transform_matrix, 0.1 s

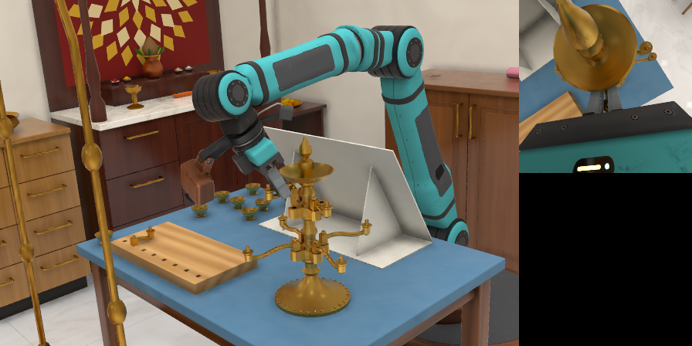R 635 363 245, -47 -4 -88, -7 100 -1, 8. Base. Camera 1002 1486 642, -27 -92 -29, -95 30 -7
matrix: -0.880 -0.070 -0.471 0.635 -0.058 0.997 -0.041 0.363 0.472 -0.008 -0.881 0.245; gripper: 0.008
base: 0.000 0.000 0.000

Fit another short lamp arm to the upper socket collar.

matrix: -0.879 -0.070 -0.471 0.635 -0.058 0.997 -0.041 0.362 0.472 -0.008 -0.881 0.243; gripper: 0.000
